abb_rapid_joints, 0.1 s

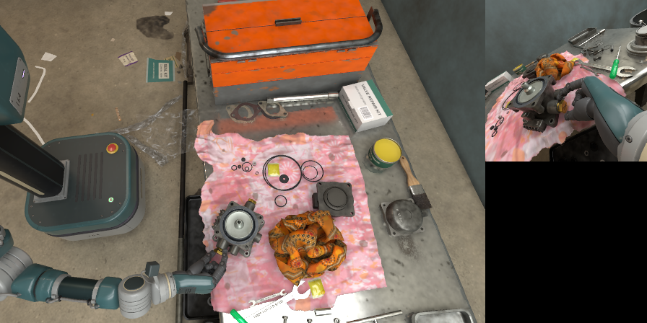R joints -14 38 22 93 84 -35 23, 515 -406 34, 55 68 -48, 78 -62 0, 5, tips -2 33 125, 33 62 125, 6 45 76, -10 41 68, -21 40 61. Torso joints 357. Camera 553 -514 862, 8 40 -91, 99 -15 2
MoveAbsJ [-13.7,38.2,21.9,93.0,83.8,-35.4,23.3], vmax, fine, tool0;
g_MoveTo 4.8;
Set_thumb [-2.3,33.3,124.7];
Set_index [33.0,61.6,125.4];
Set_middle [6.4,44.7,76.0];
Set_ring [-9.6,41.0,67.7];
Set_little [-21.0,40.1,60.9];
Set_torso [356.7];

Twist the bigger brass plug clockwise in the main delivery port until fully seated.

g_MoveTo 0.0;
Set_thumb [4.7,38.4,124.7];
Set_index [28.6,55.9,124.4];
Set_middle [6.4,44.7,75.2];
Set_ring [-9.6,41.0,67.8];
Set_little [-20.6,40.2,60.0];
